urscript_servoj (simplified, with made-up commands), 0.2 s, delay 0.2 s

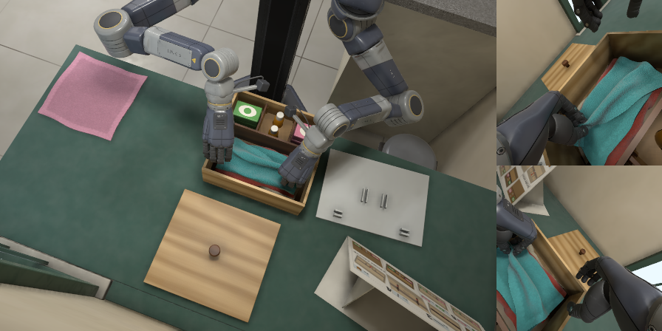R joints 22 89 -76 100 60 -84 57, 496 4 164, 0 0 -100, 94 33 0, 47, tips 15 16 124, 21 78 125, 4 78 125, -13 78 122, -28 80 109. L joints 58 60 -74 110 55 -82 21, 473 186 68, -8 0 -100, -93 36 8, 2, tips 16 -35 125, 22 -51 126, 4 -52 127, -12 -47 121, -27 -49 109. Torso joints 501. Base. Camera 896 139 1130, -36 -6 -93, -32 94 7
right: servoj([0.3757, 1.5541, -1.3309, 1.7456, 1.0442, -1.4587, 0.9939])
right: rq_move(129)
right: set_thumb([0.015, 0.016, 0.124])
right: set_index([0.021, 0.078, 0.125])
right: set_middle([0.004, 0.078, 0.125])
right: set_ring([-0.013, 0.078, 0.122])
right: set_little([-0.028, 0.080, 0.109])
left: servoj([1.0164, 1.0553, -1.2985, 1.9257, 0.9607, -1.4287, 0.3703])
left: rq_move(250)
left: set_thumb([0.016, -0.035, 0.125])
left: set_index([0.022, -0.051, 0.126])
left: set_middle([0.004, -0.052, 0.127])
left: set_ring([-0.012, -0.047, 0.121])
left: set_little([-0.027, -0.049, 0.109])
set_torso([0.501])
set_base([0.000, 0.000, 0.0000])

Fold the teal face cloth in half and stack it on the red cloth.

right: set_ring([-0.012, 0.079, 0.122])
right: set_little([-0.028, 0.081, 0.109])
left: servoj([0.9652, 1.1037, -1.2539, 1.8630, 1.0609, -1.5096, 0.3761])
left: rq_move(255)
left: set_thumb([0.017, -0.054, 0.118])
left: set_index([0.020, -0.040, 0.122])
left: set_middle([0.005, -0.045, 0.124])
set_base([0.000, 0.000, -0.0001])
